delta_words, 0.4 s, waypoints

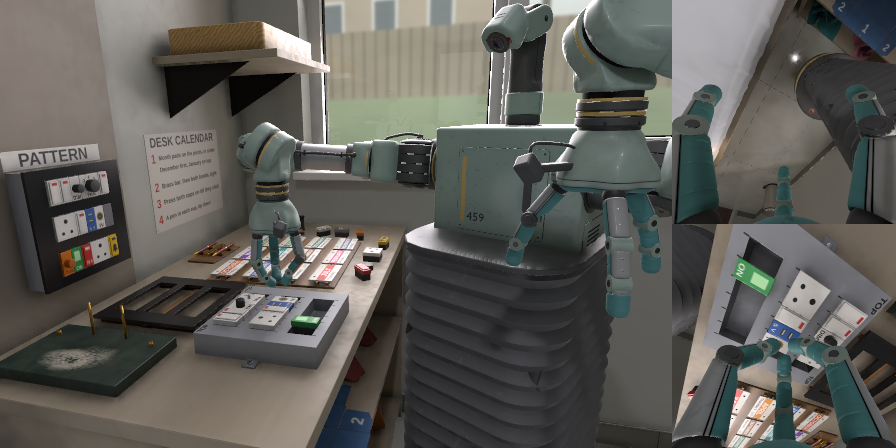R -117 294 766, 0 100 0, -96 0 28, 12, tips 0 -14 146, 12 7 147, -12 7 147. L 269 170 439, 0 100 0, -71 0 70, 142, tips 0 82 147, 71 -41 147, -71 -41 147. Base. Camera 398, -1 24 97, 100 3 0

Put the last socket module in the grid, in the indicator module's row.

R left 1 down 1 away 1 tipaway 0t500500500i500500500m500500500 L left 2 away 1 tipaway 0 B492516460
